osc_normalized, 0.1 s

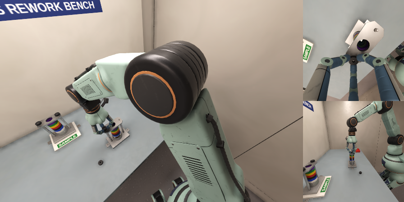R 426 267 1018, 1 0 -100, -93 -38 -1, 19, tips 0 -17 146, 15 9 146, -15 9 146. Base. Camera 47 175 1515, 64 -31 -70, -43 -90 0

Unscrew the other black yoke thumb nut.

[0.000, 0.000, 0.000, 0.000, 0.000, -0.040, 0.94, 0.000, -0.026, 0.011, 0.034, 0.022, 0.021, -0.036, 0.019, 0.020, 0.000, 0.000, 0.000]
